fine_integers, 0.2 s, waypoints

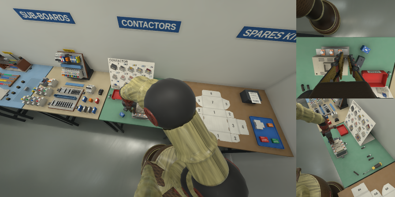R 268 473 133, 0 0 -100, -34 94 0, 15. Camera 33 226 933, 43 20 -88, 43 -90 0
26847,47345,13304,-5439,30939,-60,1530

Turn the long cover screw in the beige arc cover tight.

27025,47043,13229,-12008,29033,-66,735
